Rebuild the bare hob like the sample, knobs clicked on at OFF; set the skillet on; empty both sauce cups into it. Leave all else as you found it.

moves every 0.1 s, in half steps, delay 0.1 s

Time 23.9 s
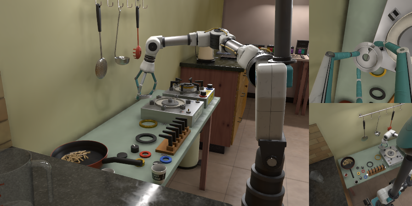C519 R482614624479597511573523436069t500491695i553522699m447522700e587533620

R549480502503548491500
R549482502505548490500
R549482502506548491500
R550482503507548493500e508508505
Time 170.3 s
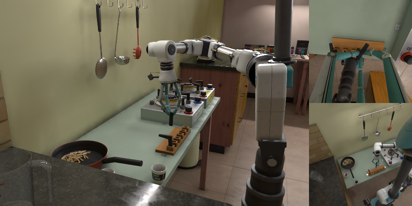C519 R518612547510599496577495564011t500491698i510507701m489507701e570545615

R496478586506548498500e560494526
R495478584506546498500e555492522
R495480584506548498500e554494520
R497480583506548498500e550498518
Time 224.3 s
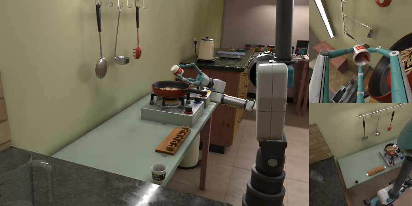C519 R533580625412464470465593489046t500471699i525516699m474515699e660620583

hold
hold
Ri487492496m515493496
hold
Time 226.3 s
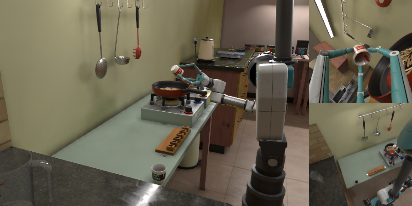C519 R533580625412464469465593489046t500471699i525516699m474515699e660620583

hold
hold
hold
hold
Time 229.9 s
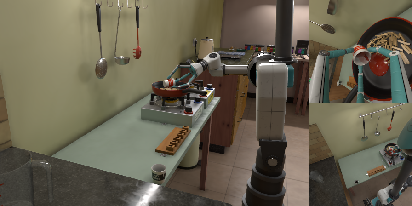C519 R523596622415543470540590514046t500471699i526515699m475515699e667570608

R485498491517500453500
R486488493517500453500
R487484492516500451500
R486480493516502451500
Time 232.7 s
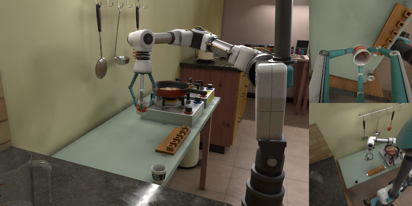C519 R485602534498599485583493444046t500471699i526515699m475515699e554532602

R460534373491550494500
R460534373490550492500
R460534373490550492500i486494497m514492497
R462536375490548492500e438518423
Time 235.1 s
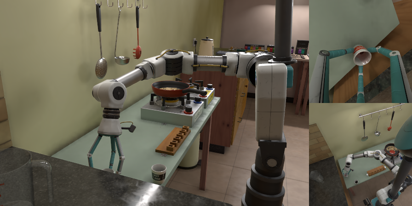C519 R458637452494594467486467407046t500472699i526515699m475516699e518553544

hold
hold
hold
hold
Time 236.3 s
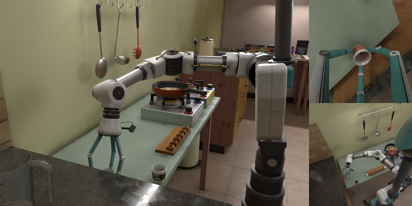C519 R458637452494594467486467407046t500472699i526515699m475515699e518553544

hold
hold
hold
hold
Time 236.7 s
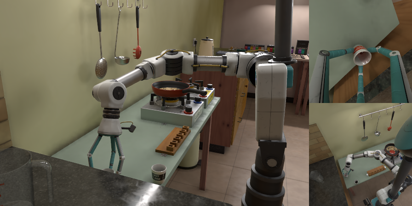C519 R458637452494594467486467407046t500472699i526515699m475515699e518553544

hold
hold
hold
hold
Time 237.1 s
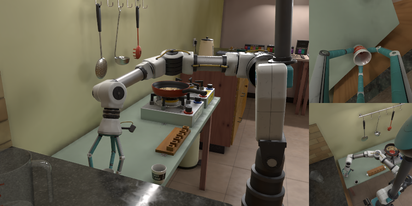C519 R458637452494594467486467407046t500472699i526515699m475515699e518553544

R501498497t500504499i492496498m508495498
Rt500501500i499500500m501500500
Rt500499500i501500500m499500500
Rt500499500i501501500m499501500
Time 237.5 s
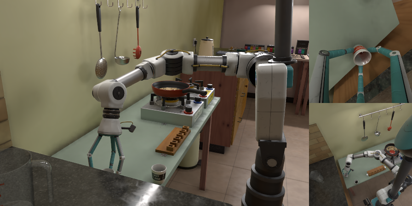C519 R458637452494594467486467407047t500471699i526516699m474516699e518553544

Rt500498500i501501500m499501500
Rt500497500i502501500m498501500
R502496499t500492500i507504500m493503500
R502492499t500488500i510505500m489505500
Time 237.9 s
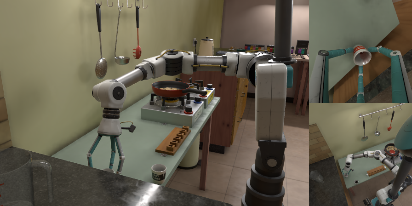C519 R458637452494594467486467407052t500468699i528517699m472517699e518553544

R502476499
R506458498
R520444501500492500500
R543440503500484500500
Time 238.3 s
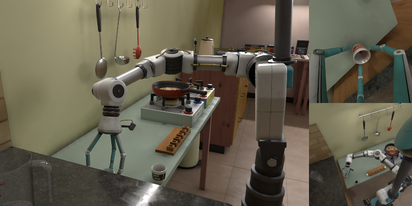C519 R458635452494594467486467407074t500457699i538522699m462522699e518551544

R576446510499472498500
R606456517499464498500
R626468521499458498500
R634476523499456498500
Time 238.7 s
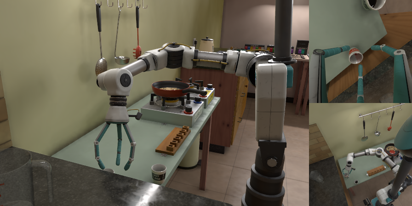C519 R468626454499594466498466406075t500457699i538522699m462522699e520546551

R637486523496454498500
R634492523496454498500
R615502519496460498500
R590508513496468498500
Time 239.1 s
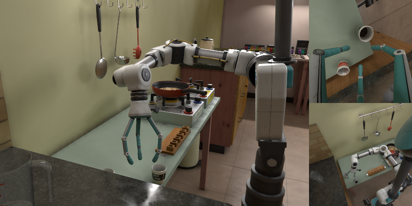C519 R491623458507594465522465409075t500457699i538522699m462522699e524544563

R555510507
hold
hold
hold
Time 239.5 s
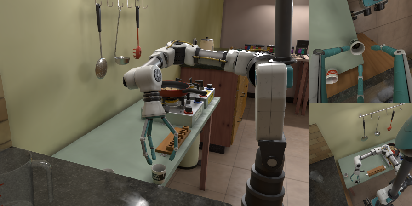C519 R503624460512593465534463414075t500457699i538522699m462522699e526546568

hold
hold
hold
R501500497
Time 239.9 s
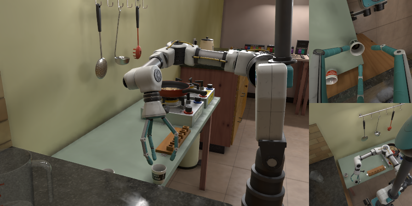C519 R503624460513593465534463414075t500457699i538522699m462522699e526546568

hold
hold
R501500497
hold
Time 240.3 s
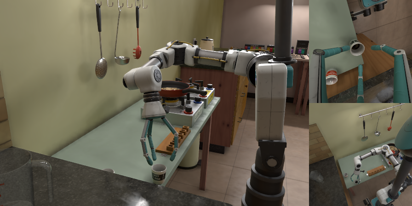C519 R503624460513593465534463414075t500457699i538522699m462522699e526546568

hold
hold
R501514497t500503500i497498500m503498500
R501530497501498497500t500504500i496498500m504498500
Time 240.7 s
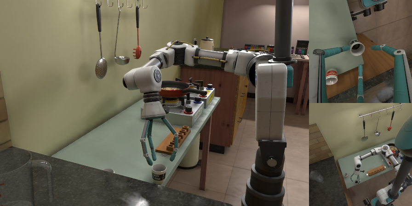C519 R503625460513593465534463414075t500457699i538522699m462522699e525546567

R501546497t500504500m504498500
R501552497t500504500i496498500m504498500
R502552499500500500500t500504500i494497500m506497500
R502546499t500515498i481489496m519489496
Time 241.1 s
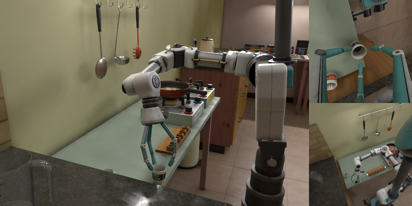C519 R503631460515593465534462414065t500461699i534520699m466520699e525550567

R502532499t500503500i496498500m504497500
Rt500496501i505503501m495503501
Rt500494501i507503501m493503501
R501500497t500497501i505502501
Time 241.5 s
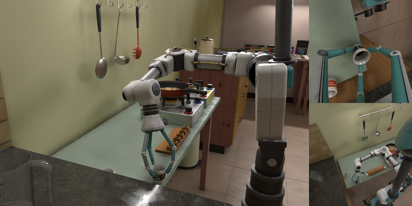C519 R503637460514593465534462414053t500466699i528517699m472516699e525554567

Ri501500500m499501500
Rm501500500
Rt500505500i496498500m504498500
Rt500511500i491495500m509495500
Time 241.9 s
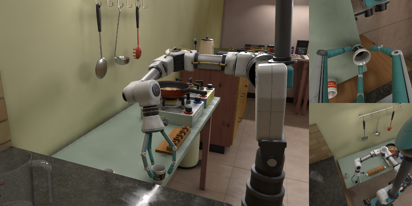C519 R503637460514593465534462414061t500463700i532518699m468519699e525554566

Rt500513500i490494500m510494500
Rt500506500i491495500m509494500
Rt500503499i496497499m504497499
Rt500507497i490494496m510494496
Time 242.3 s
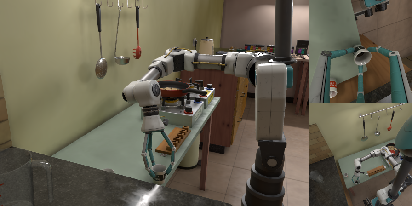C519 R503637460514593465534462414047t500472701i526515700m474516700e525554566

Rt500512496i485491495m515492495
Ri486492496
hold
Ri486492496
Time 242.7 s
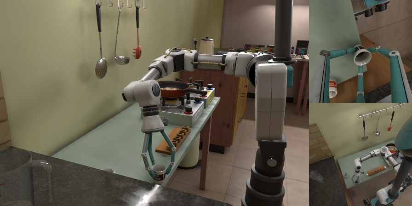C519 R503637460514593465534462414045t500472699i526515699m475515699e525554566

hold
R501494497
R501488497
R501480497
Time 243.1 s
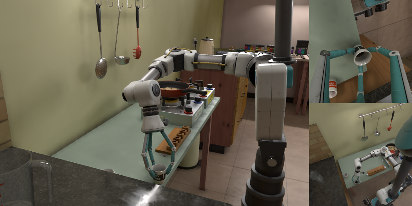C519 R503637460514593465534462414045t500472699i526515699m475515699e525554566

R502474499
R502468499
R502470499
hold
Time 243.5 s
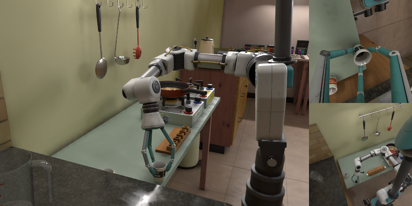C519 R503634460514593465534463414045t500472699i526515699m475515699e525552567

hold
hold
hold
hold
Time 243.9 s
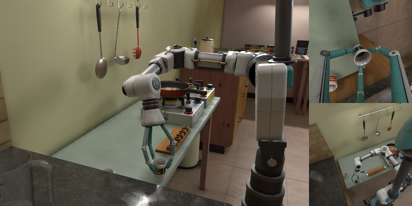C519 R503631460514593465534462414045t500472699i526515699m475515699e525550567

hold
hold
hold
hold
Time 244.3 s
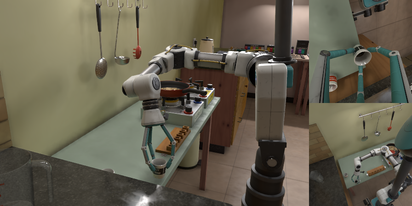C519 R503631460514593465534462414045t500472699i526515699m475515699e525550567

hold
hold
hold
hold
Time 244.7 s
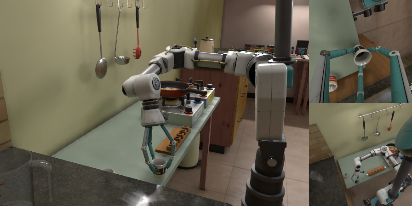C519 R503631460514593465534462414045t500472699i526515699m475515699e525550567

Rt500510498i485493496m514491496
hold
hold
hold
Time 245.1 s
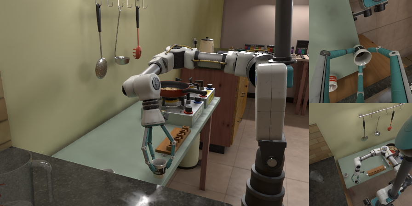C519 R503631460514593465534462414045t500472699i525515699m474515699e525550567

hold
hold
hold
Ri486492496m515493496
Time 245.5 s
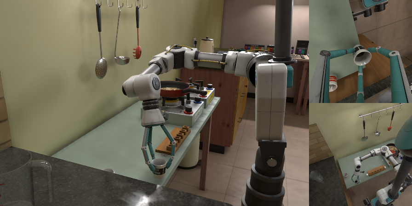C519 R503631460514593465534462414045t500472699i525515699m474515699e525550567

hold
hold
hold
hold
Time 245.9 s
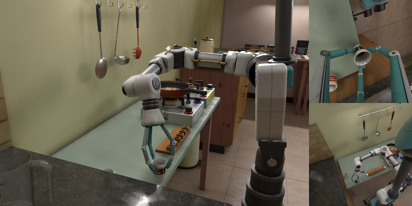C519 R503631460514593465534462414045t500472699i525515699m475515699e525550567

hold
hold
hold
hold
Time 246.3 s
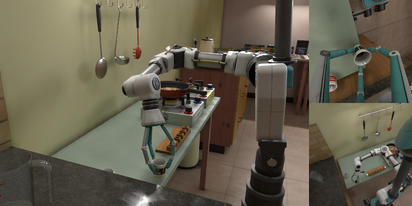C519 R503631460514593465534462414045t500472699i525515699m475515699e525550567

hold
hold
hold
hold
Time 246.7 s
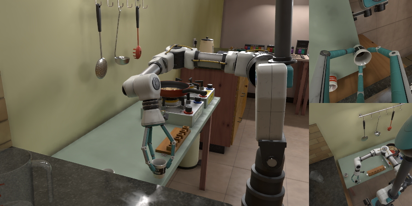C519 R503631460514593465534462414045t500472699i525515699m475515699e525550567

hold
hold
hold
hold
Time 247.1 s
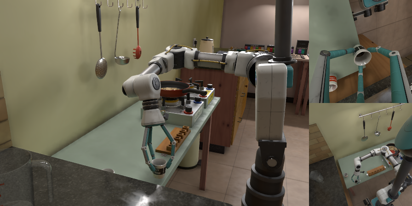C519 R503631460514593465534462414045t500472699i525515699m475515699e525550567

R502482503501498502500
R503466512501496502500
R505450540502490506500
R507446569503482508500e530464557
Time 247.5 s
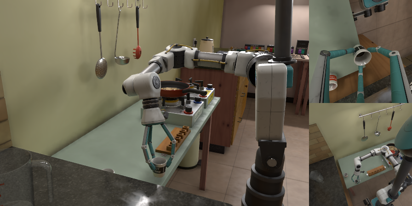C519 R503629461514593466535463414045t500472699i525515699m475515699e525549568

R509448602503474512500
R512452621504468514500
R513454630505464516500
R512454633507462515500
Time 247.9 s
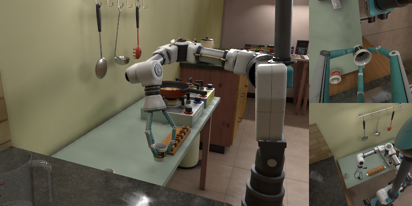C519 R504621475512594468548467419045t500472699i525515699m475515699e532543579

R512454633509462513500
R512454633508462512500
R512454633508464512500
R512454633508464512500
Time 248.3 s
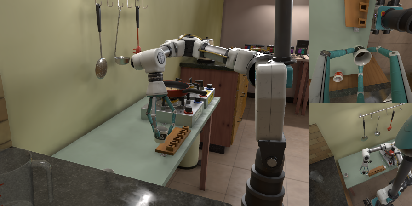C519 R506614498510596474567474430045t500472699i525515699m475515699e543540594

R512454633508462512500e582484568
R512454633509462511500
R512454633509462511500
R512454633509462511500
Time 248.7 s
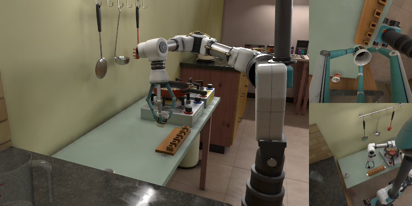C519 R507607521508598480582482445045t500472699i525515699m475515699e557537605

R512454633508462509500
R511454634508462509500
R511454631510462508500e576494536
R511454631510462508500e573492531
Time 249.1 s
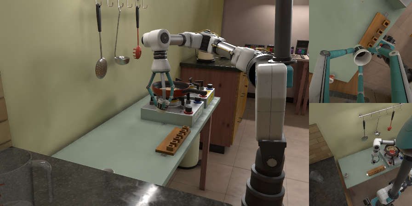C519 R509600544506599485592489463045t500472699i525515699m475515699e570537614

R511452631510462508500e571494528
R512454633510462508500e570498526
R511454634510462508500e566498521
R512454633512462507500
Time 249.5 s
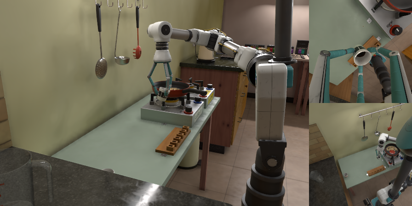C519 R510593567504600491599494484045t500472699i525515699m475515699e582536619

R514456632512462507500
R517462632511464510500
R520480630506468517500
R527500623505476526500
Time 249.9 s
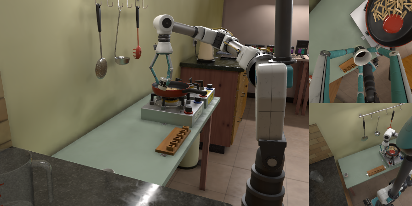C519 R512586590501600497600499505045t500472699i525515699m475515699e592536622

R533524610501484538500
R535540599498492544500
R538552588496496548500
R537554579494500549500
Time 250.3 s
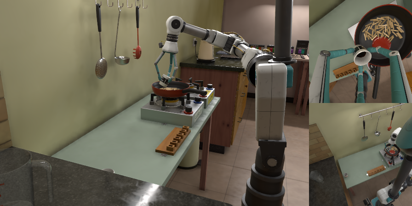C519 R515588610483599497597517516045t500472699i525515699m475515699e612543625

R532546560494500549500
R527534542494500549500
R520522520493500548500
R517514508492500543500
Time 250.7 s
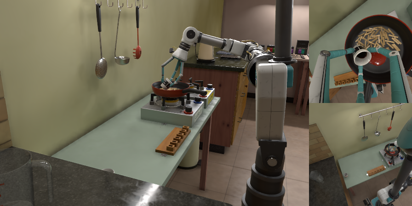C519 R519596621457590493588544516045t500472699i525515699m475515699e637552623

R514508500493500538500e585530469
R512506500495500532500
R509506499496500527500
R508504497495500522500
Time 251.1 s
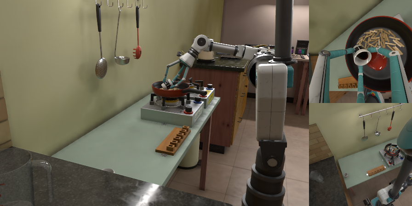C519 R520598622438578490576563514045t500472699i525515699m475515699e652557618

R508504497496500519500
R508504497496500519500
R506502498496500519500
R508502497496500519500
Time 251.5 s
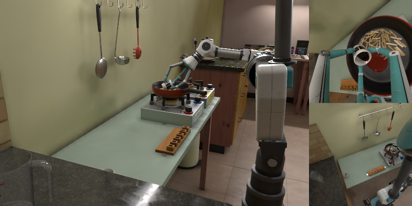C519 R520598622429569488568572512045t500472699i525515699m475515699e659559614

R508500497498500518500
R508500497498500518500
R508498497498500518500
R506496498496500519500
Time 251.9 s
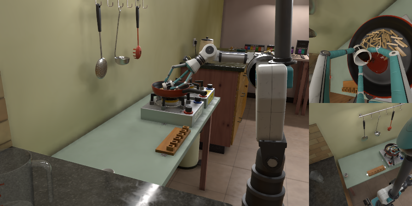C519 R521599622422561487560579511045t500472699i525515699m475515699e665561611

R509494499497500521500e525536476
R508494497497500521500
R508494497499500520500t500509498i485492495m515492495
R508494497498500518500
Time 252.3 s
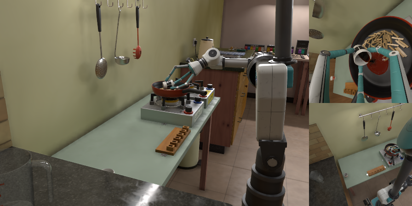C519 R522598623415551486550586509045t500472699i525515699m475515699e669566608

R506492498498500518500
R506490498496500519500
R508488497496500519500
R508488497498500518500
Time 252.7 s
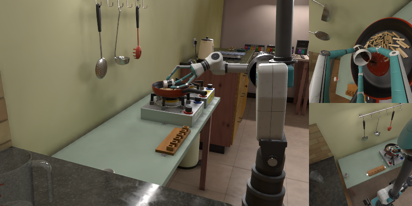C519 R522596623410542485541591508045t500472699i525515699m475515699e672571604

R509486499498500518500
R511486498497500521500
R514484500496500527500
R519482500495500532500
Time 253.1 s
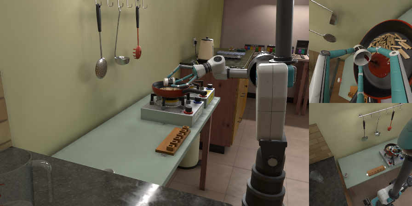C519 R523594623406532484531595506045t500472699i525515699m475515699e674578601

R522480500494500535500
R521482499494500535500
hold
R508492497497500514500
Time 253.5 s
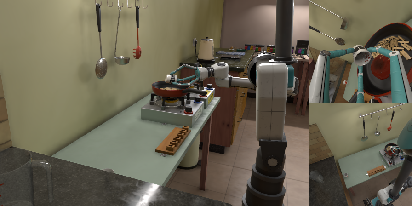C519 R526590623402514484513599503045t500472699i525515699m475515699e675593593

hold
hold
hold
hold
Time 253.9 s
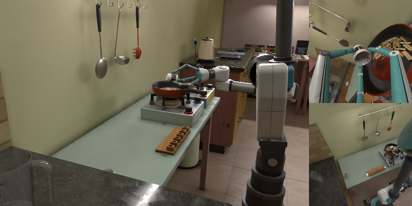C519 R527589623402507484507600502045t500472699i525515699m475515699e675598590

hold
hold
R501496497
hold
